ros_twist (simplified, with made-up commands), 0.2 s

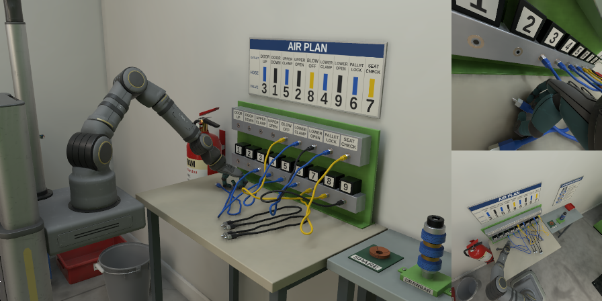R 567 -28 850, 21 18 -96, 65 -76 0, 13, tips 14 21 91, 14 57 91, 5 36 62. Base. Camera -356 -1190 1426, 58 77 -28, 80 -60 0

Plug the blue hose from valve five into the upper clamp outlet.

twist: {linear: {x: 0.000, y: 0.000, z: 0.000}, angular: {x: 0.00, y: 0.00, z: 0.00}}
gripper: {position: 0.008}
thumb: {thumb_x: 0.003, thumb_y: 0.025, thumb_z: -0.002}
index: {index_x: 0.009, index_y: -0.027, index_z: 0.000}
middle: {middle_x: 0.000, middle_y: 0.000, middle_z: 0.000}
cmd_vel: {linear: {x: 0.000, y: 0.000}, angular: {z: 0.00}}
